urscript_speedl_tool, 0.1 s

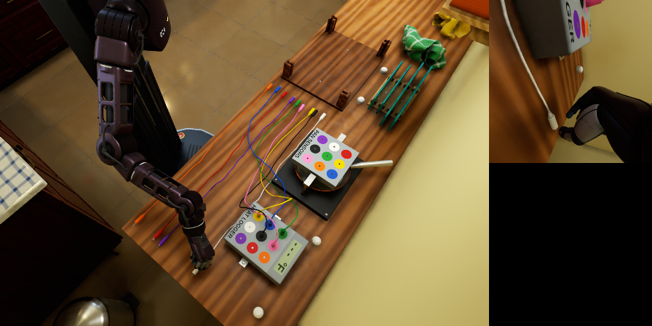R -155 901 124, -40 76 -51, 79 0 -62, 9, tips 12 24 104, 13 54 105, 5 36 62, -8 33 56, -18 33 50. Base. Camera 942, -1 89 46, 100 2 0

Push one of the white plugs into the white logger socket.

speedl(in_tool([0.032, 0.003, 0.058, 0.00, 0.00, 0.00]), a=5)
rq_move(227)
set_thumb([0.000, 0.000, 0.000])
set_index([0.000, 0.000, 0.000])
set_middle([0.000, 0.000, 0.000])
set_ring([0.000, 0.000, 0.000])
set_little([0.000, 0.000, 0.000])
set_base([0.000, 0.000, 0.00])
